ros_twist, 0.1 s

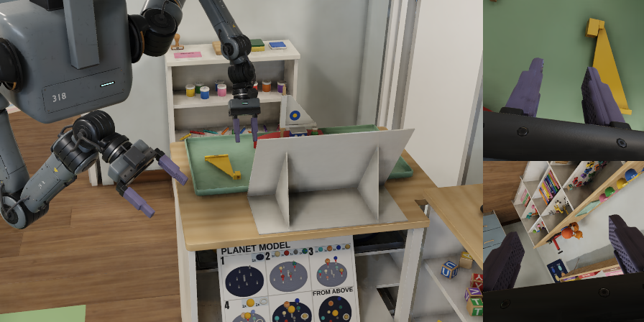R 506 -48 1044, 78 32 -54, -16 93 32, 94. L 131 499 857, 42 -25 -87, -51 -86 1, 44. Base. Camera 1474 -658 1746, -67 57 -48, 65 76 0

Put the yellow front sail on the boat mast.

right_twist: {linear: {x: 0.000, y: 0.000, z: 0.000}, angular: {x: 0.00, y: 0.00, z: 0.00}}
right_gripper: {position: 0.094}
left_twist: {linear: {x: 0.106, y: -0.170, z: -0.044}, angular: {x: 0.53, y: 0.88, z: 0.00}}
left_gripper: {position: 0.044}
cmd_vel: {linear: {x: 0.000, y: 0.000}, angular: {z: 0.00}}
